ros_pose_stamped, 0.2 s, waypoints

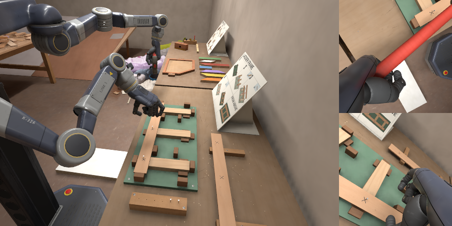R 461 128 131, 0 0 -100, 100 0 0, 35, tips 15 13 110, 15 81 111, 7 43 74, -10 40 66, -22 39 59. L 358 569 195, -74 -24 -62, -66 8 75, 0, tips 35 -65 102, 21 -42 64, 5 -40 64, -10 -37 60, -22 -34 57. Base. Camera 597 -510 573, -7 83 -55, 99 10 3
right_pose: {position: {x: 0.4614, y: 0.1284, z: 0.1313}, orientation: {x: 0.708, y: 0.706, z: -0.001, w: 0.000}}
right_gripper: {position: 0.0346}
right_thumb: {thumb_x: 0.0148, thumb_y: 0.0126, thumb_z: 0.1105}
right_index: {index_x: 0.0152, index_y: 0.0810, index_z: 0.1108}
right_middle: {middle_x: 0.0066, middle_y: 0.0433, middle_z: 0.0741}
right_ring: {ring_x: -0.0101, ring_y: 0.0399, ring_z: 0.0663}
right_little: {little_x: -0.0215, little_y: 0.0393, little_z: 0.0593}
left_pose: {position: {x: 0.3582, y: 0.5688, z: 0.1953}, orientation: {x: 0.646, y: -0.628, z: -0.204, w: 0.383}}
left_gripper: {position: 0.0000}
left_thumb: {thumb_x: 0.0348, thumb_y: -0.0651, thumb_z: 0.1016}
left_index: {index_x: 0.0211, index_y: -0.0420, index_z: 0.0635}
left_middle: {middle_x: 0.0054, middle_y: -0.0403, middle_z: 0.0639}
left_ring: {ring_x: -0.0096, ring_y: -0.0368, ring_z: 0.0599}
left_little: {little_x: -0.0220, little_y: -0.0342, little_z: 0.0573}
base: {forward: 0.0000, left: 0.0000, turn_left: 0.000}

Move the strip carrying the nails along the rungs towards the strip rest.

right_pose: {position: {x: 0.4678, y: 0.1642, z: 0.0724}, orientation: {x: 0.707, y: 0.707, z: 0.005, w: 0.002}}
right_gripper: {position: 0.0342}
right_thumb: {thumb_x: 0.0148, thumb_y: 0.0124, thumb_z: 0.1105}
right_index: {index_x: 0.0152, index_y: 0.0811, index_z: 0.1109}
right_middle: {middle_x: 0.0066, middle_y: 0.0435, middle_z: 0.0741}
right_ring: {ring_x: -0.0102, ring_y: 0.0400, ring_z: 0.0663}
right_little: {little_x: -0.0213, little_y: 0.0393, little_z: 0.0593}
left_pose: {position: {x: 0.3583, y: 0.5688, z: 0.1960}, orientation: {x: 0.644, y: -0.632, z: -0.196, w: 0.385}}
left_thumb: {thumb_x: 0.0345, thumb_y: -0.0657, thumb_z: 0.1012}
left_index: {index_x: 0.0211, index_y: -0.0430, index_z: 0.0606}
left_middle: {middle_x: 0.0054, middle_y: -0.0414, middle_z: 0.0612}
left_ring: {ring_x: -0.0104, ring_y: -0.0438, ring_z: 0.0520}
left_little: {little_x: -0.0221, little_y: -0.0413, little_z: 0.0464}
base: {forward: -0.0001, left: -0.0005, turn_left: 0.000}
